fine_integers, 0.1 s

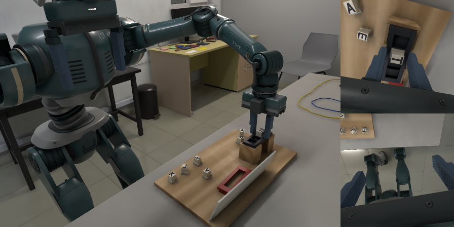R 381 -169 1154, 0 0 -100, 0 -100 0, 110. L 582 219 888, 0 -1 -100, 98 -20 1, 34. Base. Camera 754 -432 1266, -56 71 -43, 81 59 -7
38080,-16865,115386,-31414,-3,0,11000,58197,21941,88751,24265,19833,-21,3417,0,0,0

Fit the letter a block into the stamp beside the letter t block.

38075,-16867,115397,-31413,-2,-3,11000,58200,21942,89152,24272,19831,-61,3417,-5,3,0
